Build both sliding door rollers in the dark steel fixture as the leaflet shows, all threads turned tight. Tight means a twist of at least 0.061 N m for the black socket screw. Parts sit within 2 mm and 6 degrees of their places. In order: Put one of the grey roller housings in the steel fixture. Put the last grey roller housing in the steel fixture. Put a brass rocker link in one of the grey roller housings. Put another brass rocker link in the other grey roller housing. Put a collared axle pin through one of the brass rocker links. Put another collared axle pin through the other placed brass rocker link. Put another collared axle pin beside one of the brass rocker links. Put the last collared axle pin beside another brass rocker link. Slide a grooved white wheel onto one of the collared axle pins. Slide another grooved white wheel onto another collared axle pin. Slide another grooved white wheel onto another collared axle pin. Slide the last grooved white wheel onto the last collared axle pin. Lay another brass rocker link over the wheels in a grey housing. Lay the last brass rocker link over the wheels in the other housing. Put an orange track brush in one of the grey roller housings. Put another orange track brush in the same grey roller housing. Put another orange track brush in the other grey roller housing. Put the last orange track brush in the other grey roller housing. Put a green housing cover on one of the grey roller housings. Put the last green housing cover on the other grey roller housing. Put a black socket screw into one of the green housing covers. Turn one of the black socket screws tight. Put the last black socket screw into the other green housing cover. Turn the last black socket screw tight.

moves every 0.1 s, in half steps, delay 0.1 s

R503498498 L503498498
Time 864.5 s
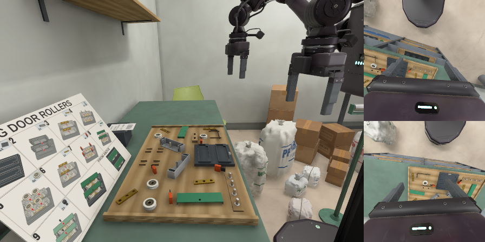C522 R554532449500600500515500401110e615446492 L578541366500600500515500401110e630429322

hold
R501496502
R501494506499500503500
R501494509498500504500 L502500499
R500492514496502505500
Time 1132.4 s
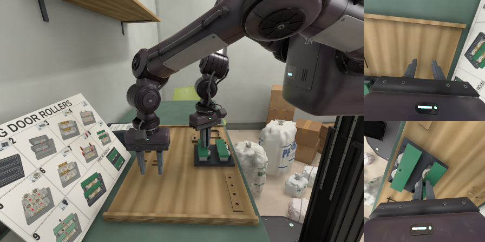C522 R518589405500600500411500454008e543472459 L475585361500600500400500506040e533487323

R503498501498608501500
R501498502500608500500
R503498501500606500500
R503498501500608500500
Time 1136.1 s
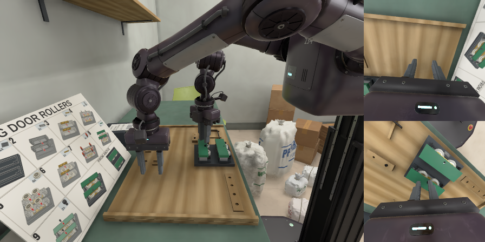C522 R517585409500600500566500425018e539486473 L475585362500600500400500506040e533487323

R498498520500426500500
R500500519500426500500e506480499
R499500517500426500500e506480499
R499498517500428500500e507480500
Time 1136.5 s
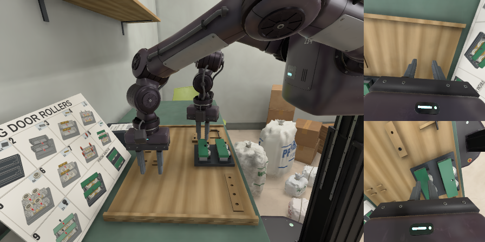C522 R516585413500600500596500473018e541482474 L475585362500600500400500506040e533487323

R497498518500428500500e507480500
R499498517500426500500e506482499
R499500517500426500500e506482499
R497500518498426501500e508482497
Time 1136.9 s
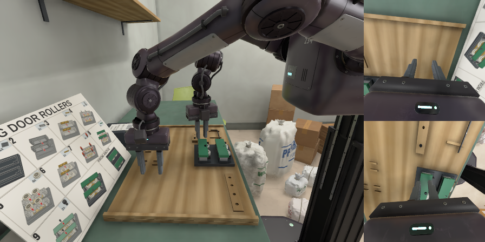C522 R515585416501600500596499529018e543478474 L475585362500600500400500506040e533487323

R499498517498426501500
R499496517500428500500
R499498517500426500500e501500506
R497500518501426502500e502504511
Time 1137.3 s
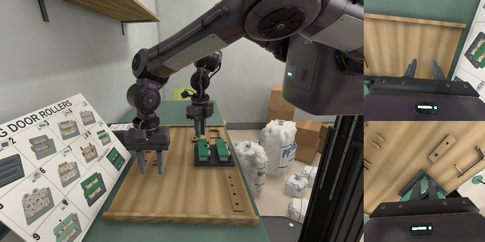C522 R514585420500600500565500576018e545473474 L475585362500600500400500506040e533487323

R497500518500426500500e500510514
R499498517500426500500e501506513
R499498517498428501500e502508515
R499498517500428500500e501512516
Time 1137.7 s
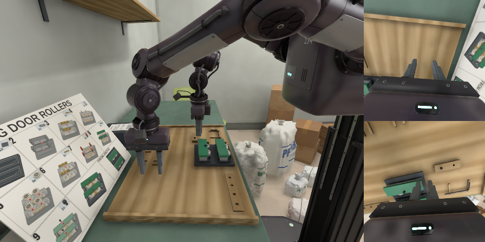C522 R513585424500600500513500599018e545474478 L475585362500600500400500506040e533487323

R499498517500426500500e500512514
R497500518500426500500e500510514
R499500517500426500500e501510516
R499500517500426500500
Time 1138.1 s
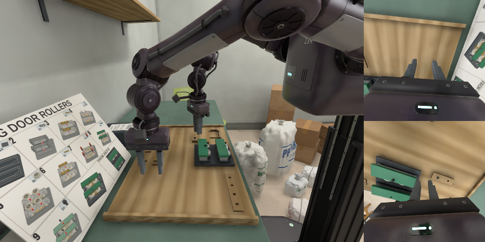C522 R512585428500600500458500591018e546476482 L475585362500600500400500506040e533487323

R499498517500426500500e502506511
R499498517500428500500e503506512
R499500517500428500500e501510513
R497498518498426501500e503506512
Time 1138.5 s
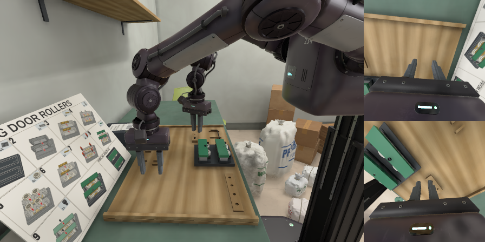C522 R512585431500600500416500553018e547476485 L475585362500600500400500506040e533487323

R497498518500426500500e502510515
R499498517500426500500e502508511
R499500517500428500500e501512513
R498500515500430500500e501508509
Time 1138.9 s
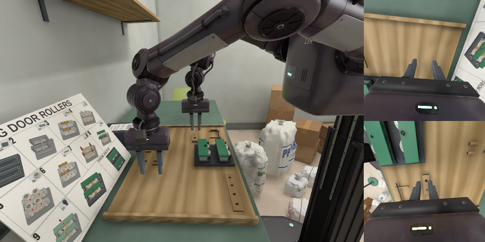C522 R511585435500600500400500499018e548478488 L475585362500600500400500506040e533487323

R500504514500436500500e500510507
R499514510500454500500e495522508
R501526506500472500500
R502530503
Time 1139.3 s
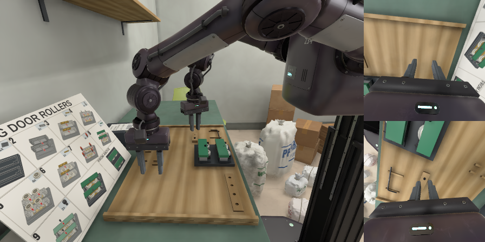C522 R510588438500600500409500459018e548481491 L475585362500600500400500506040e533487323

R503528501501496502500
R502516499
hold
hold
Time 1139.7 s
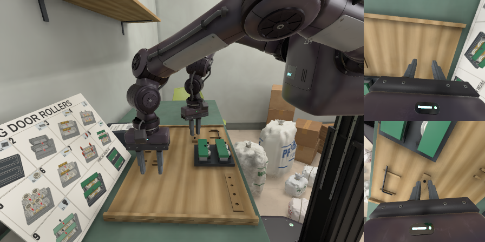C522 R510593438500600500411500455018e547484490 L475585362500600500400500506040e533487323

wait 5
R501508502
R499518503
R501522502
R501518502
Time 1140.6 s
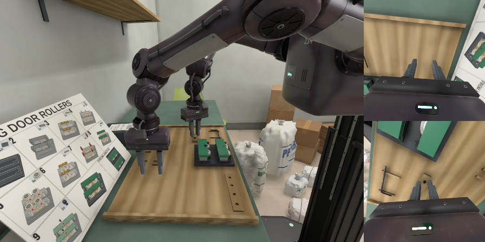C522 R510595439500600500411500455018e546485490 L475585362500600500400500506040e533487323

R502510499
hold
hold
R502500499500500500482
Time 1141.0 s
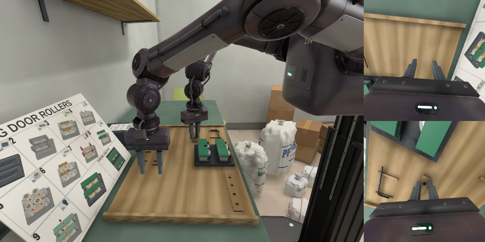C522 R510597439500600500411500455018e546486490 L475585362500600500400500506040e533487323

hold
hold
hold
hold
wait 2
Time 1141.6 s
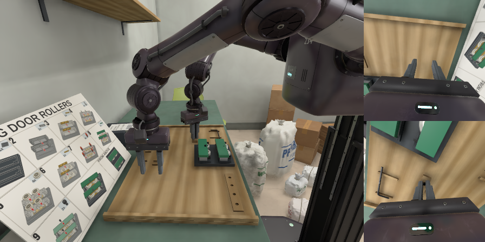C522 R510597439500600500411500455007e545486490 L475585362500600500400500506040e533487323

hold
R503480501
R504458500500498500500
R512438485500488500500
R525432468500476500500
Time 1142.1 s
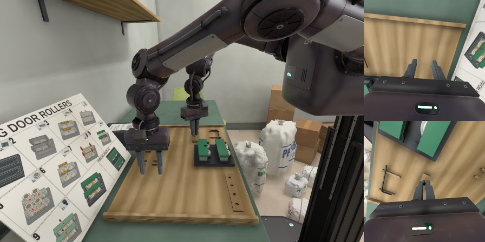C522 R510591438500600500411500454007e547484491 L475585362500600500400500506040e533487323

R544456442500458500500
R559486421500440500500
R566498412500434500500
R566498412499434498500
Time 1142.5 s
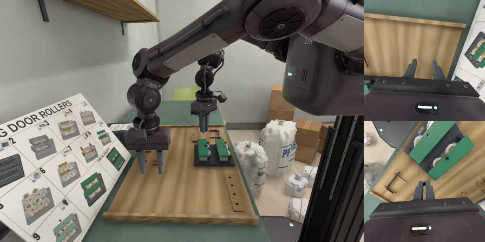C522 R521584424499600500434500425007e547477485 L475585362500600500400500506040e533487323

R562500417499438498500
R557500425500444500500
R541506449500460500500
R522512475500480500500
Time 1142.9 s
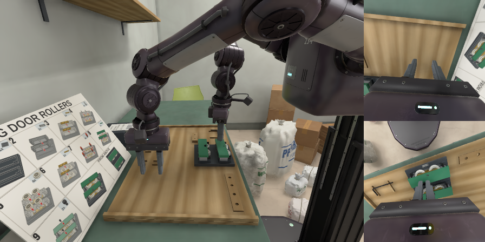C522 R533584406500600500474500403007e543475471 L475585361500600500400500506040e533487323

R508508490498492501500
hold
hold
hold
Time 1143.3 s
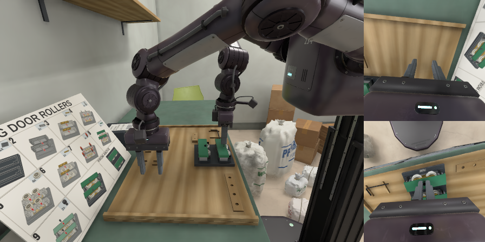C522 R535586404500600500480500402007e542476467 L475585362500600500400500506040e533487323

hold
hold
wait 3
R503504501
R503508501
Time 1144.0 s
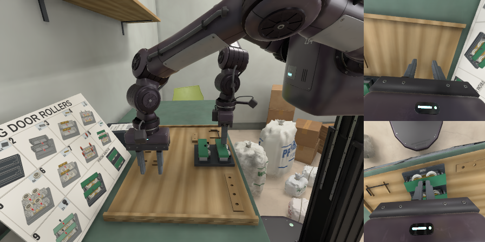C522 R535586404500600500480500402007e542476467 L475585361500600500400500506040e533487323

R503506501
R501504502
R501502502
hold
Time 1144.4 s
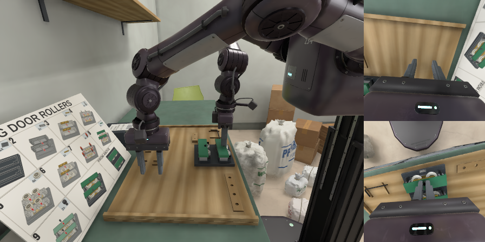C522 R535587404500600500480500402007e541477466 L475585361500600500400500506040e533487323

R503502501
hold
hold
hold
R501502502
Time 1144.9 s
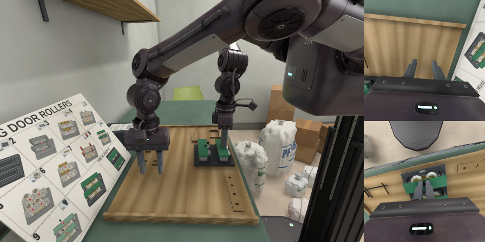C522 R535588404500600500480500402007e541477466 L475585361500600500400500506040e533487323

R501504502
hold
R501500502500500500500
hold
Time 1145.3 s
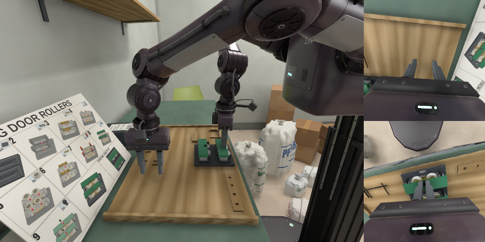C522 R535588404500600500480500402007e541478466 L475585361500600500400500506040e533487323

hold
R501500502500548500500e497510502
R501500502500598500500
R501500502500612500500
R500500500500612500500
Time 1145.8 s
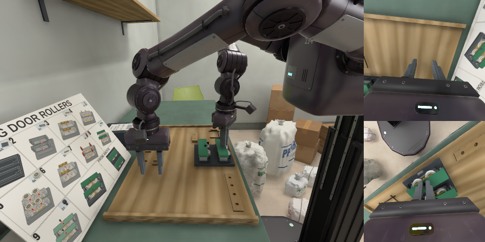C522 R535588404500600500437500422007e540480467 L475585361500600500400500506040e533487323

R500500500500612500500
R500500500499614503500
R500502500499614503500
R500502500499612503500e495524508
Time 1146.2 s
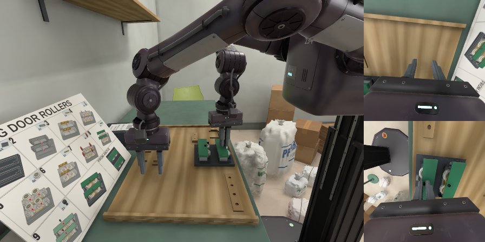C522 R535588404500600500400500498007e539487470 L475585362500600500400500506040e533487323

R500500500500612500500
R500500500500614500500e499504503
R500500500501614502500
R500500500501614502500e501492497
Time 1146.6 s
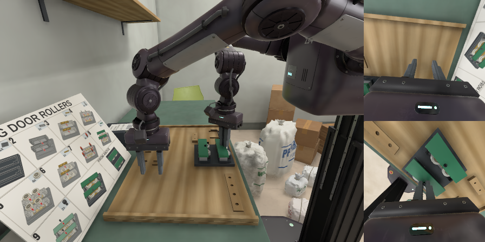C522 R535588404501600500435501576007e538491472 L475585362500600500400500506040e533487323

R498502501499612503500
R498500501501612502500e498506501
R498500501500614500500e501496497
R499502503501612502500
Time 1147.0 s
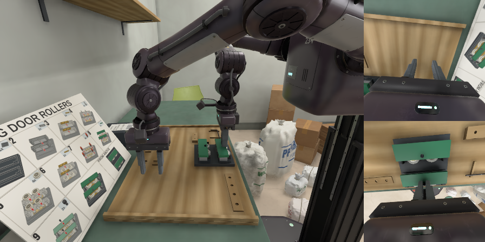C522 R535588404501600500516500599007e538491472 L475585361500600500400500506040e533487323

R499502503501612502500e500498500
R499502503501614502500e500498496
R499502503501614502500e500496496
R499500503500614500500e500500500
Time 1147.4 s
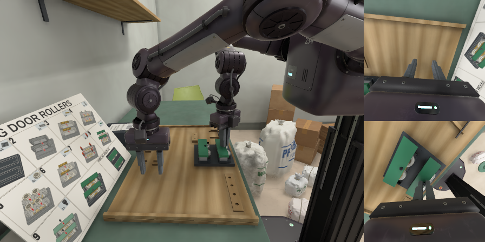C522 R535588404500600500586500551007e538491472 L475585361500600500400500506040e533487323

R499500503500612500500e499508503
R499500503501612502500e500498500
R501500502501614502500
R502500503500614500500e501498497
